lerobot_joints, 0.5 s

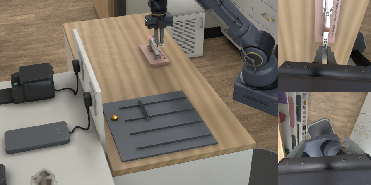R joints -30 -13 4 114 -16 90 53, 252 -169 281, 0 0 -100, -31 -95 0, 110. L joints 15 33 24 86 -35 69 -13, 512 241 118, -1 0 -100, -54 -84 1, 11. Torso joints 495. Base. Camera -666 1672 1000, 57 -63 -53, -75 -66 -2
{"right_j1.pos": -30.3, "right_j2.pos": -12.8, "right_j3.pos": 3.6, "right_j4.pos": 113.8, "right_j5.pos": -15.6, "right_j6.pos": 90.3, "right_j7.pos": 53.0, "right_grip.pos": 100, "left_j1.pos": 15.0, "left_j2.pos": 33.4, "left_j3.pos": 24.0, "left_j4.pos": 86.4, "left_j5.pos": -35.2, "left_j6.pos": 69.4, "left_j7.pos": -12.5, "left_grip.pos": 10, "t1.pos": 494.7, "forward.pos": 0.0, "left.pos": 0.0, "turn_left.pos": 0.0}

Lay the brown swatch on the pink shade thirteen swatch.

{"right_j1.pos": -30.3, "right_j2.pos": -12.9, "right_j3.pos": 3.6, "right_j4.pos": 113.9, "right_j5.pos": -15.5, "right_j6.pos": 90.4, "right_j7.pos": 53.0, "right_grip.pos": 100, "left_j1.pos": 8.7, "left_j2.pos": 43.5, "left_j3.pos": 22.7, "left_j4.pos": 73.4, "left_j5.pos": -36.9, "left_j6.pos": 72.9, "left_j7.pos": -10.8, "left_grip.pos": 8, "t1.pos": 494.7, "forward.pos": 0.0, "left.pos": 0.0, "turn_left.pos": 0.0}
